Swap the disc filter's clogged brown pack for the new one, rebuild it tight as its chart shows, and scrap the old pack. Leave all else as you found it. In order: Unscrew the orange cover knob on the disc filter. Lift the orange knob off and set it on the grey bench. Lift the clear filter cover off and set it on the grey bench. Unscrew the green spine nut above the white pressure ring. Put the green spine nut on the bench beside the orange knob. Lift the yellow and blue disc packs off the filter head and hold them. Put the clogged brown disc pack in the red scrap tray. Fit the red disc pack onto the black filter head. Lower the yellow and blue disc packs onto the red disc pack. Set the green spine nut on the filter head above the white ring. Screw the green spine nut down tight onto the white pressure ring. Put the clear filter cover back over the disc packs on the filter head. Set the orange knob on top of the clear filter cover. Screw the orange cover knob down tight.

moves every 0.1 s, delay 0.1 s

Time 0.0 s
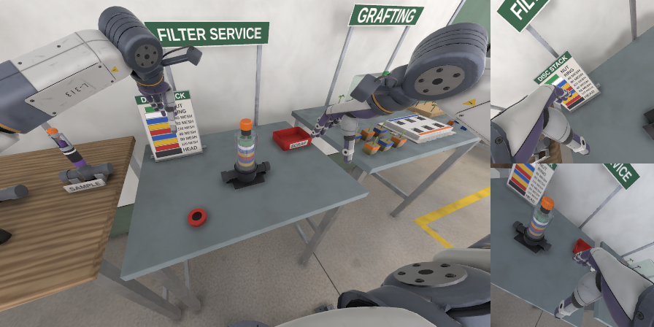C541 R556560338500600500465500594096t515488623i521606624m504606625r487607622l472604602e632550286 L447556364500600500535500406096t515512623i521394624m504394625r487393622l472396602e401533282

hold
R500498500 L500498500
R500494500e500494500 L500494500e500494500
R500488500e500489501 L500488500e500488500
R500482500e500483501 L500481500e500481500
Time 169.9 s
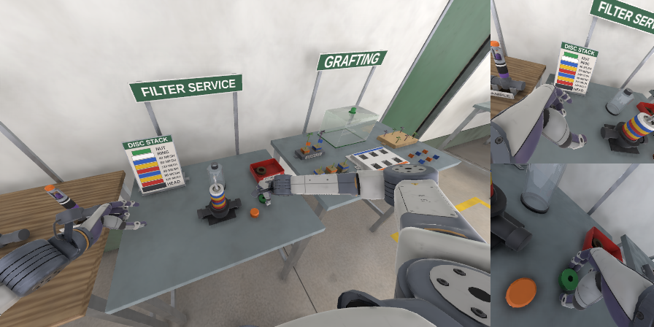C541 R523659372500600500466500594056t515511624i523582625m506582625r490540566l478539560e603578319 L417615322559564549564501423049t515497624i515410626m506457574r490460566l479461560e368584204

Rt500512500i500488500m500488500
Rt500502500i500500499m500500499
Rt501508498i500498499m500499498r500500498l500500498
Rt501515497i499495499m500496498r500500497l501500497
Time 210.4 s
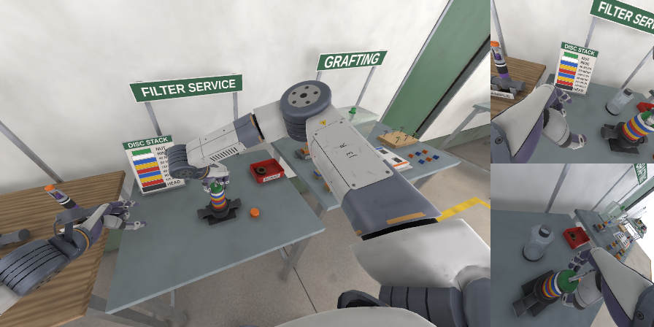C541 R473618355500600500553500585050t515514624i524579625m506579625r490541563l478540557e536537335 L417615322559564549564501423049t515497624i515410626m506457574r490460566l479461560e368584204

R500500500500440500500e551492502
R500500500500441501500r500499501l501500501
R500500500500441501500r500499501e550496497
R501500500500444501500
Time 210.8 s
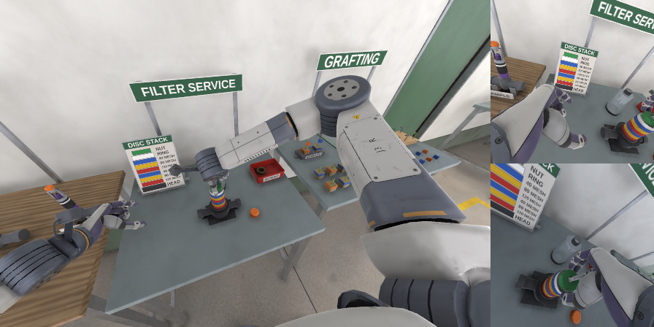C541 R473618355500600500478500598049t515515624i524579625m506579625r490541565l478540558e554535336 L417615322559564549564501423049t515497624i515410626m506457574r490460566l479461560e368584204

R501500501500448500500r500500501l500499501
R500500501499454500500r500500501e519492495
R500500502499462500500
R499499502500467501500
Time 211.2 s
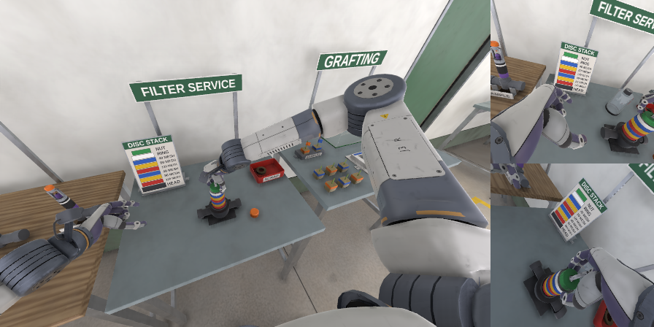C541 R473619354501600500421501561049t515515624i524579625m506579625r490540566l479539559e567534335 L417615322559564549564501423049t515497624i515410626m506457574r490460566l479461560e368584204

R500500502500471501500e510511501
R500500502500471501500
R500500501500469500500
R500500500500466500500
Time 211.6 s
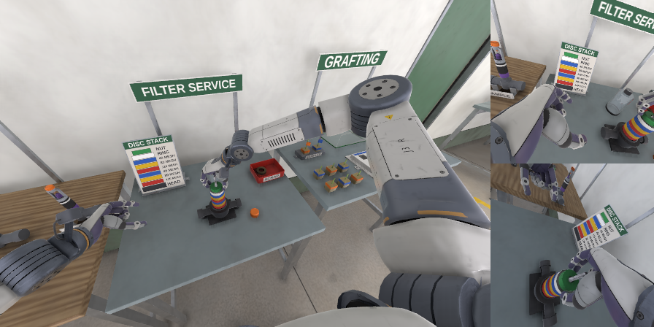C541 R473618355500600500403500525049t515515624i524579625m506579625r490540566l478539559e570536335 L417615322559564549564501423049t515497624i515410626m506457574r490460566l479461560e368584204

R500500499500464500500
R500500500500459500500e489535506
R500500500500452500500
R499500500500445500500e461525507
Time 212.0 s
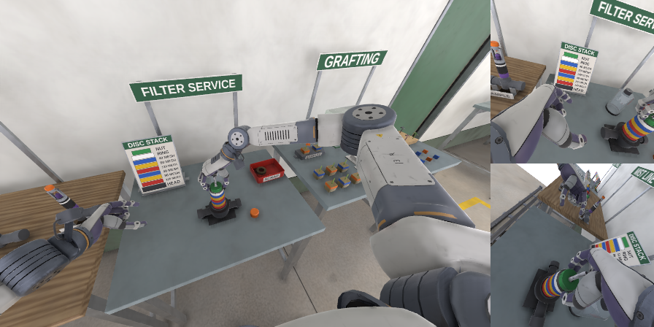C541 R473618355501600500402501479049t515515624i524579625m506579625r490540566l478539559e571550337 L417615322559564549564501423049t515497624i515410626m506457574r490460566l479461560e368584204

R499501500500441500500
R499500500500439500500e441511503
R500500500500439500500
R500500499500440500500e435500496
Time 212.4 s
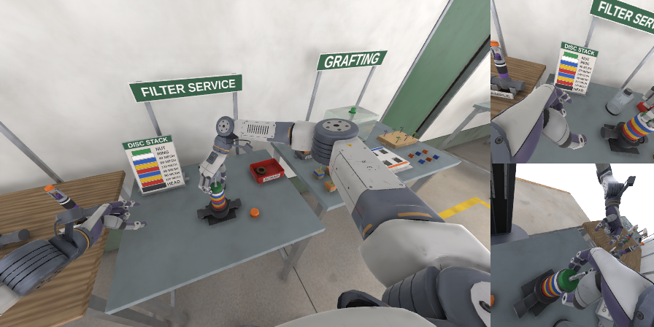C541 R473618355500600500442500419049t515515624i524579625m506579625r490540566l478539559e554559339 L417615322559564549564501423049t515497624i515410626m506457574r490460566l479461560e368584204

R500500499500440499500
R500499500501439499500
R500500501501440499500e451493487
R500500501502440499500
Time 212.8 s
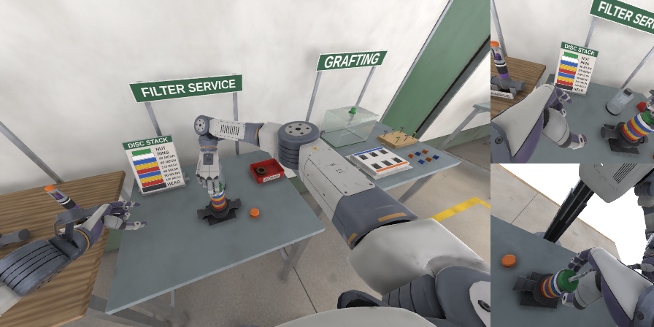C541 R473618354499600499517499401049t515515624i524579625m506579625r490540566l478539559e532559336 L417615322559564549564501423049t515497624i515410626m506457574r490460566l479461560e368584204

R501499501502440499500
R501499501502453499500
R501500501501474499500
hold
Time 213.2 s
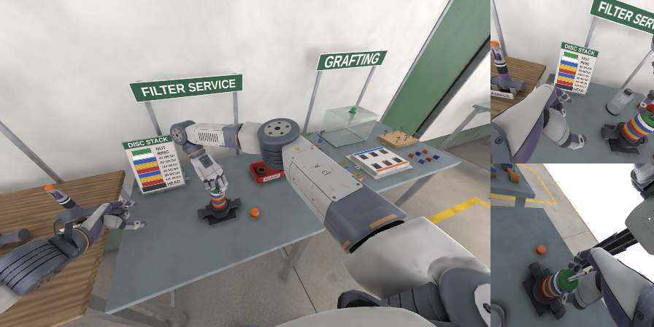C541 R473618354500600500579500438049t515515624i524579625m506579625r490540566l478539559e522556333 L417615322559564549564501423049t515497624i515410626m506457574r490460566l479461560e368584204

hold
hold
R500499501500502500500t500507500i500493500m500493500
R500499500500505500500t500504500i500499500m500498500
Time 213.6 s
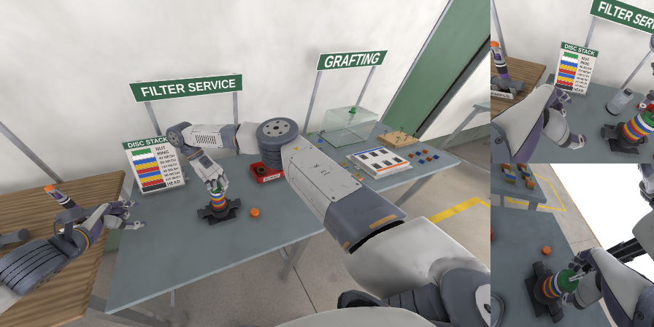C541 R473618354500600500583500444049t515515624i524579625m506579625r490540566l478539559e521555332 L417615322559564549564501423049t515497624i515410626m506457574r490460566l479461560e368584204

R500500500500513500500t501515498i499493499m500493498r500500498l501500499e501500501
R500501500501522500500t500504500i500496500m500495500r499500500l501500500
R500500501501538500500t500498500m500496500r500500501
R501500500500551500500t501504500i500498500m500499500r500500501e522508508
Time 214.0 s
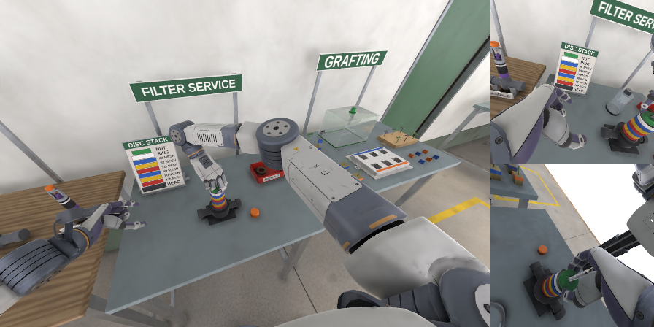C541 R473618355500600500573500432038t514521624i523574625m506573624r490540565l479539559e521556333 L417615322559564549564501423049t515497624i515410626m506457574r490460566l479461560e368584204

R501501501500560500500t503519496i499493499m500493498r500500498l500500498
R500501501500561500500t504532490i498486496m499487495r500500497e545503512
R500501500500561501500t504533489i498484496m499484494r500500497l501500497
R500500500500561501500t504533489i498482496m499482494r500500497l501500497e563500509
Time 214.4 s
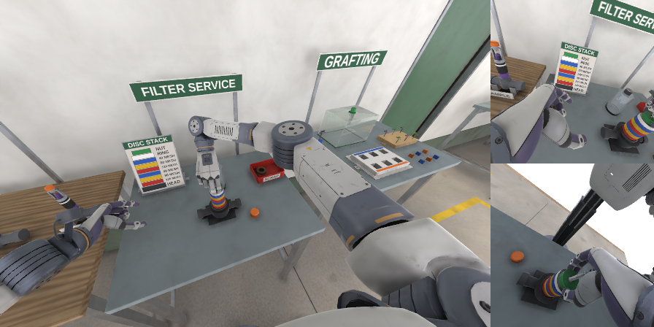C541 R473618355501600501511501401035t514523624i524573625m506573625r490540564l479539558e532558336 L417615322559564549564501423049t515497624i515410626m506457574r490460566l479461560e368584204

R500500500500562501500r500500497
R500500500500561501500r500500497l500500498e564493501
R500500500500562501500t503532489r500500497l500500498
R500500500500561501500t502531490i499484496m500485495l500500498e553481494
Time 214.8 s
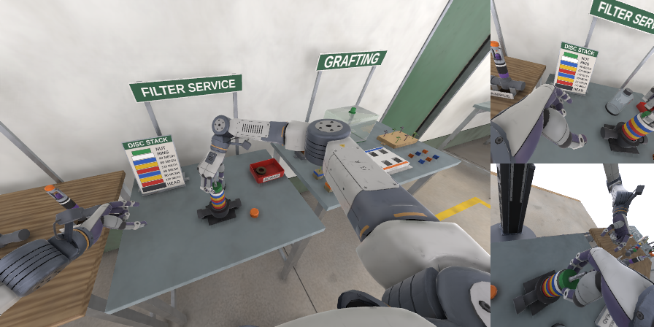C541 R473618355501600500437501422035t515523624i524572625m506572625r490540561l479539555e555558339 L417615322559564549564501423049t515497624i515410626m506457574r490460566l479461560e368584204

R500500500500555501500t502529490i499485496r500501497l500501498
R500500500500548501500t502528492i498486497m500486496l500501498e524464493
R499501501500542500500t502526492i498487497m499486496
R499500501500536500500i498488497m499487496r500501499l500501499e495453494
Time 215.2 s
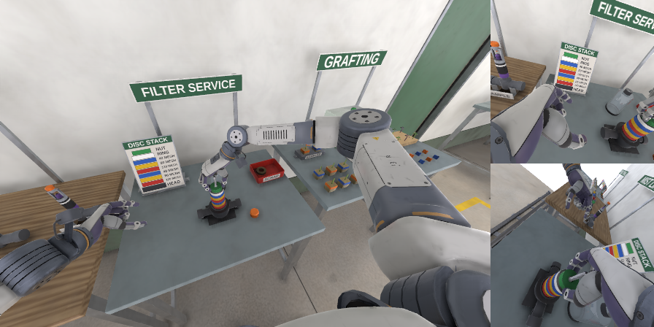C541 R473618355500600500401500484035t514523624i524572625m507572625r490541558l479540552e571549337 L417615322559564549564501423049t515497624i515410626m506457574r490460566l479461560e368584204

R500501501500531500500t503525493
R500501501500529500500t503524493m499488496r499501499l500501499e486462494
R500501500500528500500i499489497r499501499l500501499e492479496
R500501500500531500500e500503501
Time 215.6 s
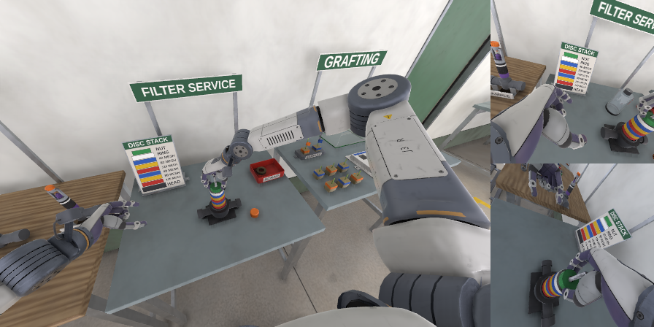C541 R473618355500600500404500527035t514522624i524572625m507572625r490541557l478541551e568533334 L417615322559564549564501423049t515497624i515410626m506457574r490460566l479461560e368584205

R500501500500535500500t502525493i499488497m500487496r500502499e505524505
R500501501500539500500t503527492i498486497m500486495e504536508
R500500501500546500500t503528491m499485495
R500500501500554500500
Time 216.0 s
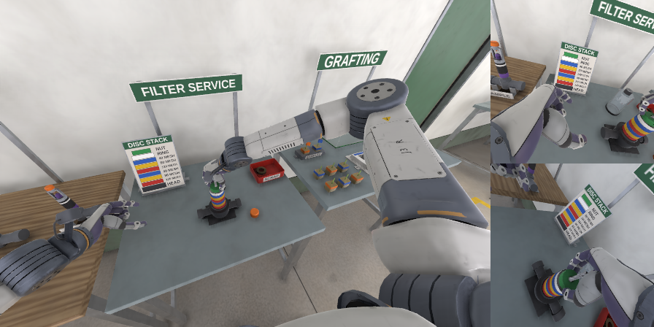C541 R473618354500600499423500564035t514523624i524572625m507573625r490543556l478542551e569538335 L417615322559564549564501423049t515497624i515410626m506457574r490460566l479461560e368584204

R500500501500559500500t503527492
R500500501500562500500
R500500501500557500500e449507502
R500500500500551499500
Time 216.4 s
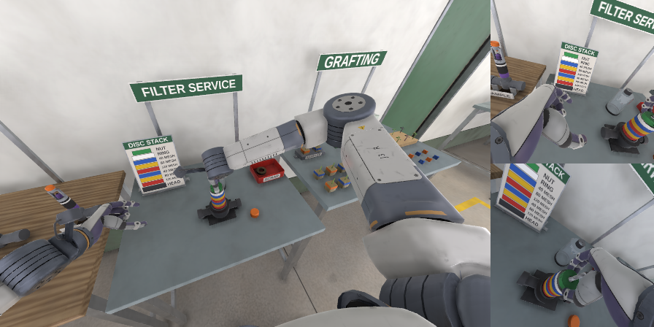C541 R473618355499600499486501599035t514522624i524572625m506572625r490543556l478542551e557544338 L417615322559564549564501423049t515497624i515410626m506457574r490460566l479461560e368584205

R500500500500543499500t503527492i499488497m500487496e459500497
R501500500500536499500
R501500500500529500500t507526493i498489498
R501500500500522500500
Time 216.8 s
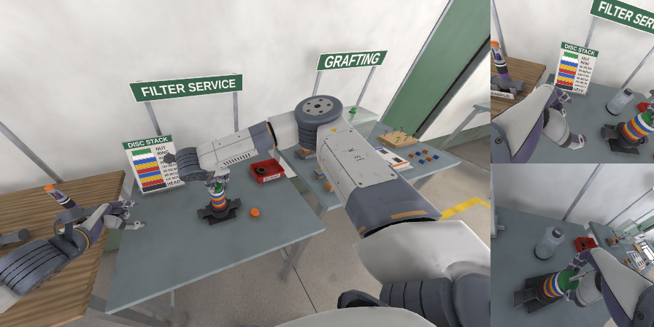C541 R473618355500600500547500588033t509523624i525571625m506571625r490543556l478542551e540545337 L417615322559564549564501423049t515497624i515410626m506457574r490460566l479461560e368584204

R500500501500515500500t511523494i498491498m500489496
Rt511521495m500490497
Rt512520495i498492498m499491497
Rt513519495i498493498
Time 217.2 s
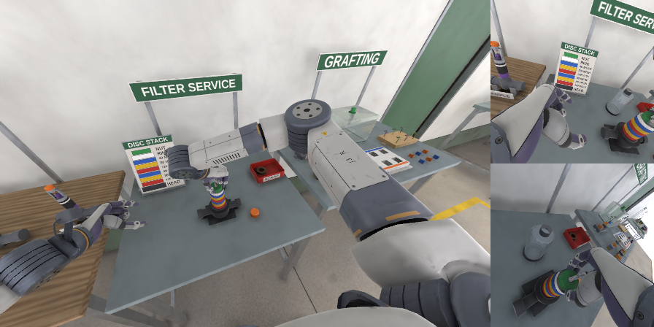C541 R473618355500600500561500579032t508523623i525570625m507571625r490543556l478542551e537547337 L417615322559564549564501423049t515497624i515410626m506457574r490460566l479461560e368584204

Rm499492497
R500500501500503500500t514519496
R500500501500511500500t514521495i497492498m500491497
R499500501500519500500t514523494i497490498e488504498
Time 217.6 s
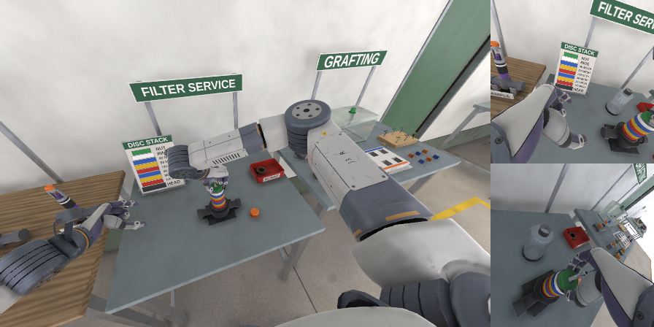C541 R473618354500600500565500576033t510523624i525571625m506570624r490543556l478542551e536547337 L417615322559564549564501423049t515497624i515410626m506457574r490460566l479461560e368584205

R499500502500525500500t514524493m500491497
R499500502500524500500t515524493
R499500502500516500500i498489497
hold
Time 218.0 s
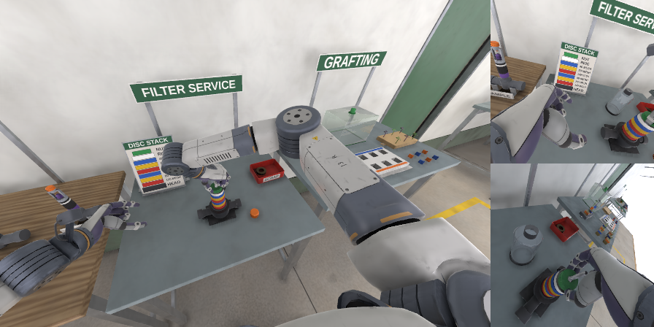C541 R473619354500600500583500556032t509523623i524571625m506570624r490543556l478542551e532550336 L417615322559564549564501423049t515497624i515410626m506457574r490460566l479461560e368585205

Rt517524493
hold
Rt515523494i497490498
Rt509511498i498495499m500496499
Rt500499500i500501500m500501500
Rt500497500i500502500m500502500
Rt501496500i500504500m500504500
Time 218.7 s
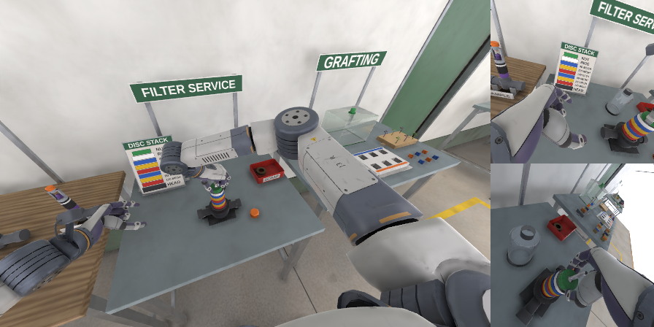C541 R473619354500600500583500555034t508523623i524571625m506571625r490543556l478542551e531551336 L417615322559564549564501423049t515497624i515410626m506457574r490460566l479461560e368585204

Rt504489500i500512500m500511500r500498502l500499502
Rt507488500i500509500m500511500r500499504l500499503
Rt506491500m500507500r500498507l501498506
Rt504498500i499501500l501499503
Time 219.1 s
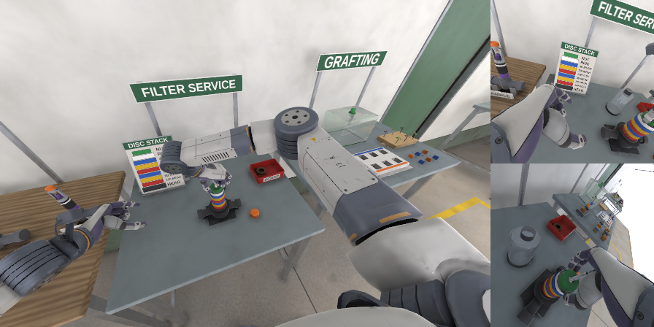C541 R473619355500600500584500555056t512511624i525582625m506582625r490542558l478541553e531551336 L417615322559564549564501423049t515497624i515410626m506457574r490460566l479461560e368585204

Rt502501501r500500504
Rt501502501r500500502l500500502
R500495500r500500502
R500488500500498500500
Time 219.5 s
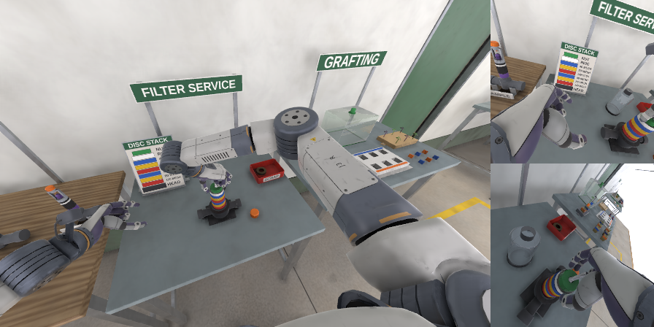C541 R473619355500600500584500555057t515511624i524582625m506583625r490541563l478540556e531551336 L417615322559564549564501423049t515497624i515410626m506457574r490460566l479461560e368585204

R500473500500496500500r500500502l500500502e504475498
R500458500500493500500r500499501e504459495
R499449502500491500500r500499501
R499450505500490500500
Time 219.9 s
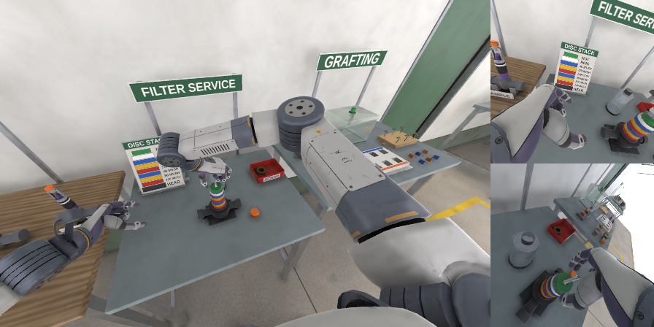C541 R473610355500600500581500558056t515511624i524582625m506583625r490541565l478540558e532542335 L417615322559564549564500423049t515497624i515410626m506457574r490460566l479461560e368584204

R497464518500487500500e509486499
R494480535500484500500l501499501e506495500
R491495549500481500500
R489501556500480500500
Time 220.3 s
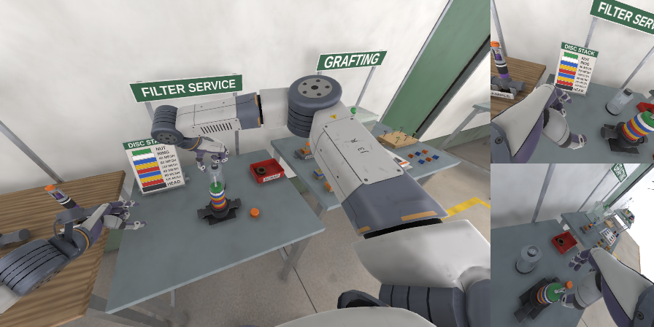C541 R471595363500600500568500573056t515511624i524582625m506583625r490540566l479539559e535534334 L417615322559564549564501423049t515497624i515410626m506457574r490460566l479461560e368584204

R489505554500479500500
R490507549501478500500
R492512540501478500500e503508502
R495516531501478501500
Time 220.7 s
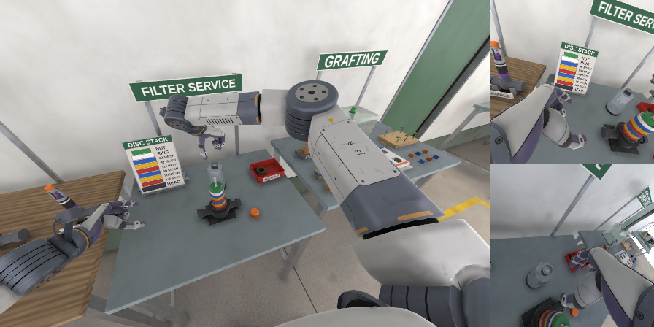C541 R468596383500600500545500589056t515511624i524582625m506583625r490540566l479539560e535538335 L417615322559564549564501423049t515497624i515410626m506457574r490460566l479461560e368584204

R496520522501479501500
R497523515500478501500
R498525509500478500500
R499526505500478500500
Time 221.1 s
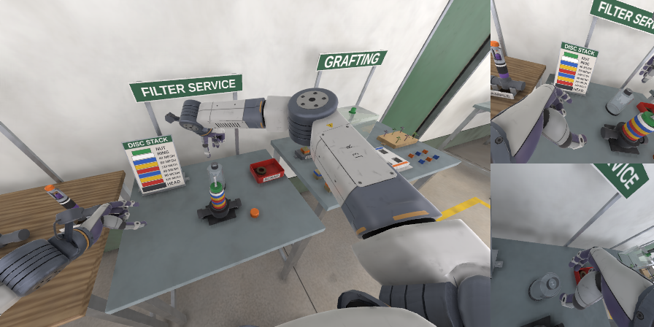C541 R466602390500600500522500597056t515511624i524582625m506583625r490540566l479539560e538541336 L417615322559564549564501423049t515497624i515410626m506457574r490460566l479461560e368584204

R500524502501481501500
R500521501500484501500
R500514500500489501500
hold
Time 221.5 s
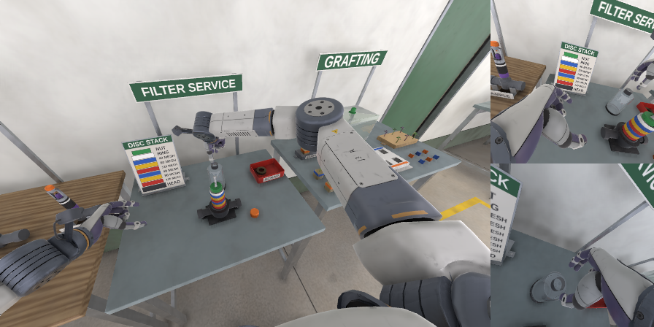C541 R466612392500600500495500600056t515511624i524582625m506583625r490540566l479539560e545547338 L417615322559564549564501423049t515497624i515410626m506457574r490460566l479461560e368584204

hold
R499500499
hold
R500501500
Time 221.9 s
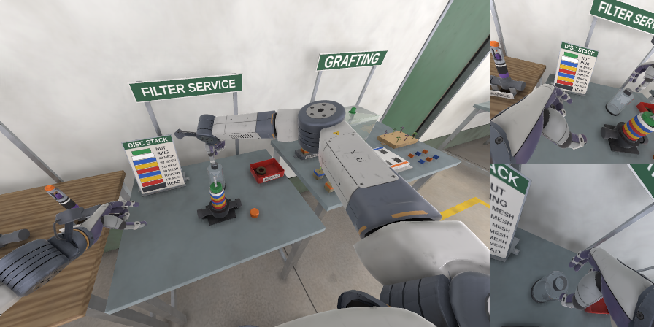C541 R466613392499600500492500600056t515511624i524582625m506583625r490540566l479539560e545548338 L417615322559564549564501423049t515497624i515410626m506457574r490460566l479461560e368584204

hold
hold
hold
R500505499e498499500
R500511499500499499500
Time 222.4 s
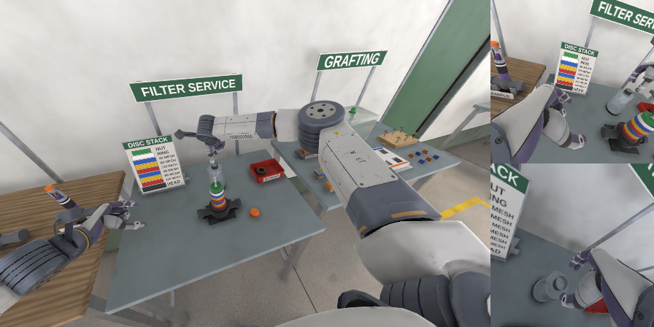C541 R466613392499600500492500600056t515511624i524582625m506583625r490540566l479539560e545548338 L417615322559564549564501423049t515497624i515410626m506457574r490460566l479461560e368584204

R500519499
R500524500
R500522500
R500517500
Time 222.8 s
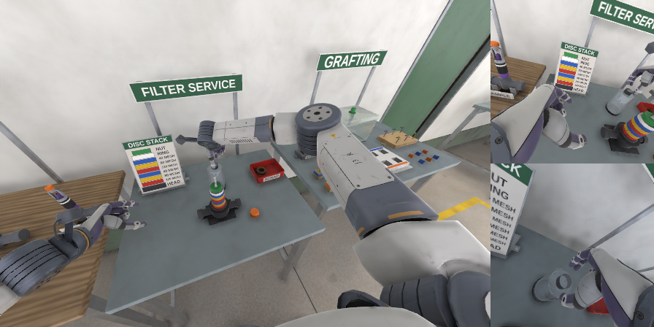C541 R466621391500600500491500600056t515511624i524582625m506583625r490540566l479539560e544551338 L417615322559564549564501423049t515497624i515410626m506457574r490460566l479461560e368584204

R500508500
hold
hold
hold
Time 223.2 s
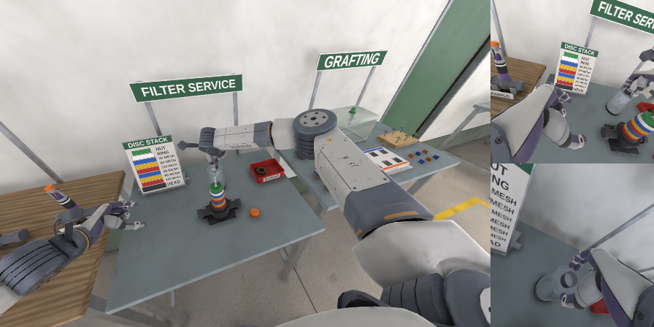C541 R466624391500600500491500600056t515511624i524582625m506583625r490540566l479539560e544553338 L417615322559564549564501423049t515497624i515410626m506457574r490460566l479461560e368584204

Rt500506500i500494500m500495500
Rt500512500i500488500m500489500
Rt500512500i500488500m500489500
Rt500511500i500488500m500489500
Rt500510500i500489500m500489500
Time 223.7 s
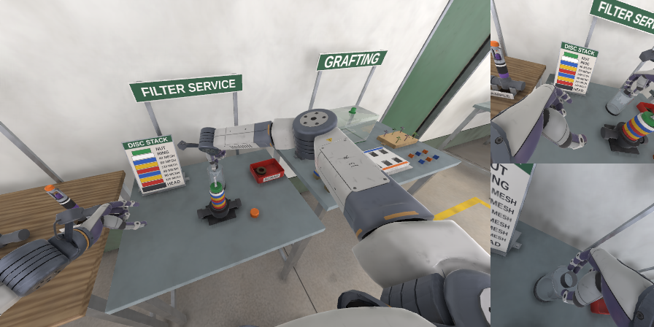C541 R466624391500600500491500600035t515522625i524571625m506572625r490540566l479539560e544553338 L417615322559564549564501423049t515497624i515410626m506457574r490460566l479461560e368584204

Rt500501500i500501500m500498500
Rt500504498i500499499m500500499r500500499l500500499
Rt501510497i499497499m500499499r500500497l500500497
R500499500t501513496i499493498m500496498l501500497
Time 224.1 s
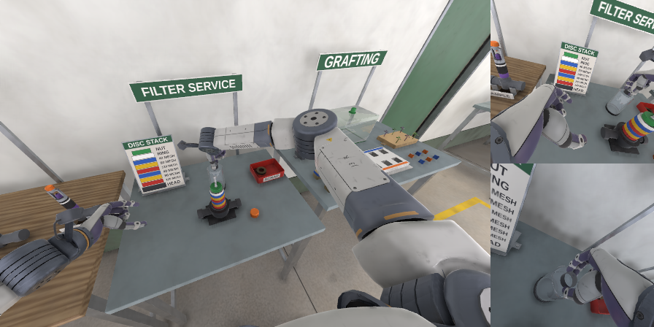C541 R466624391500600500491500600028t515525625i524568625m506568625r490540566l479539560e544553338 L417615322559564549564501423049t515497624i515410626m506457574r490460566l479461560e368584204

R500494500m500495498r500500497
R500487500t501512497i499491498m500493498r500500497l501501497
R500473500501499500500t501512497e504482499
R500460500500498500500t501513497r500500497
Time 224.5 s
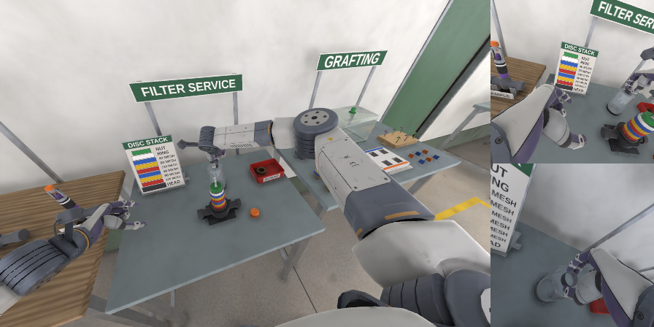C541 R466621391500600500491500600024t515528624i524567625m506567624r490540562l479539555e544550338 L417615322559564549564501423049t515497624i515410626m506457574r490460566l479461560e368584204

R500446500500497500500t501514496r500500497l500500498
R500440499500496500500t502515496l500500498
R499436500500496500500t502516496i499491498m499493498r500501497l500500498e507470495
R500437500500496500500l500501498e505470494
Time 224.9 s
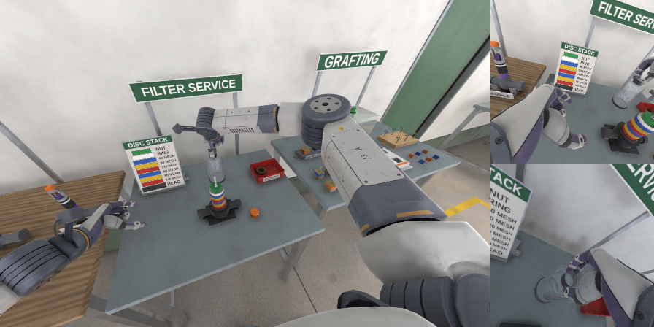C541 R466604391500600500488500599024t515527624i524566625m507566624r490540559l479540553e547543338 L417615322559564549564501423049t515497624i515410626m506457574r490460566l479461560e368584204

R500437500500496500500e503471493
R500438499500496500500e502474493
R501439496500497500500r499501499l500501499e501474492
R502442489500497500500e504475492
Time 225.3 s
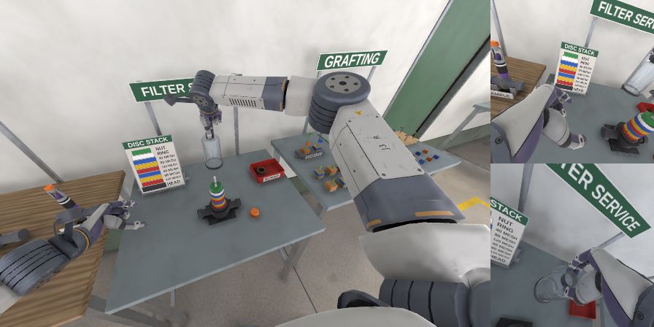C541 R466581391500600500482500598024t515528624i524566625m506566625r490541557l479541551e548532335 L417615322559564549564501423049t515497624i515410626m506457574r490460566l479461560e368584204

R505455474500497500500e512477492
R508469460r500502499e520479492
R510487448e525484493
R512497443e525488494
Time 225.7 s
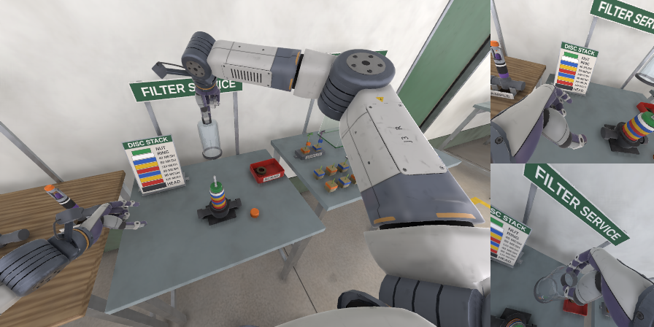C541 R467563383500600500479500598024t515528624i524566625m506566625r490542556l478542551e552523332 L417615322559564549564500423049t515497624i515410626m506457574r490460566l479461560e368584204

R512505442e523491495
R511505446e518492495
R508505458e512494496
R505503472e507496497
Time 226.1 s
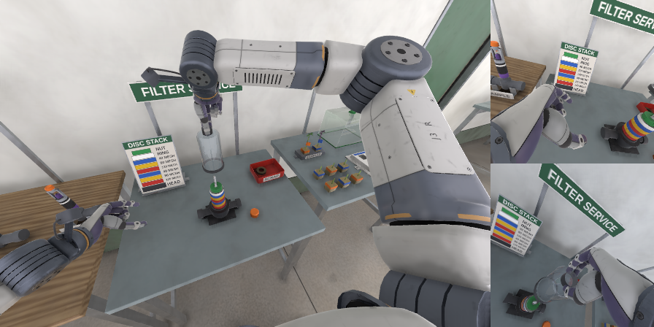C541 R472563362500600501479499598024t515528624i524566625m506566625r490543556l478542551e561519330 L417615322559564549564501423049t515497624i515410626m506457574r490460566l479461560e368584204

R502502486
hold
hold
hold
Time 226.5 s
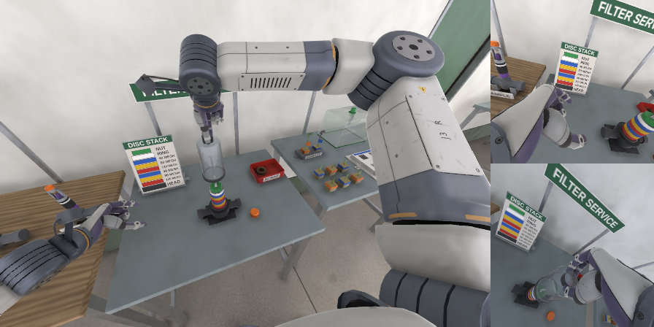C541 R473564355500600500479500598024t515528624i524566625m506566625r490543556l478542551e563518329 L417615322559564549564501423049t515497624i515410626m506457574r490460566l479461560e368584204

hold
R500506499501499501500
R500514499502499501500
R501528499502500501500
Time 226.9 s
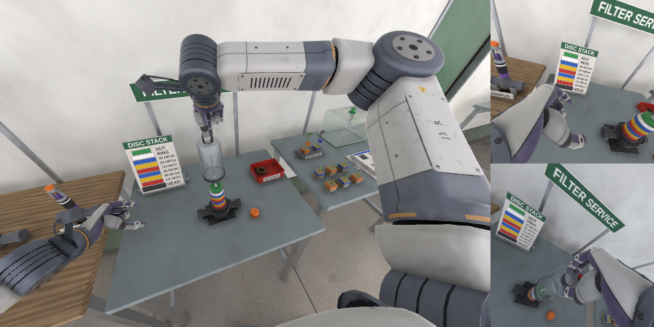C541 R473564355499600501479499598024t515528624i524566625m506566625r490543556l478542551e563518329 L417615322559564549564501423049t515497624i515410626m506457574r490460566l479461560e368584204

R501540499
R500549499e499518508
R500552500e497519508
R499551500
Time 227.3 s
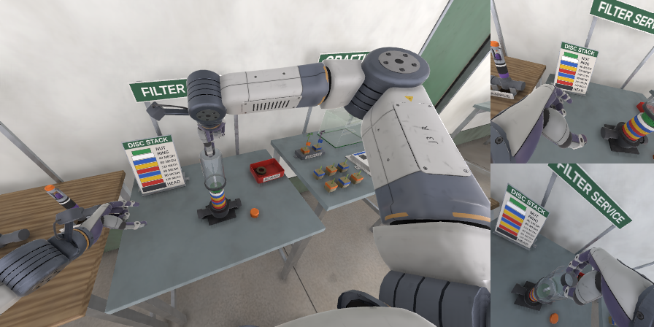C541 R473578354499600502479497598024t515528624i524566625m506566625r490543556l478542551e563524332 L417615322559564549564501423049t515497624i515410626m506457574r490460566l479461560e368584204

R500548499
R500540500
R500530500
R500521500
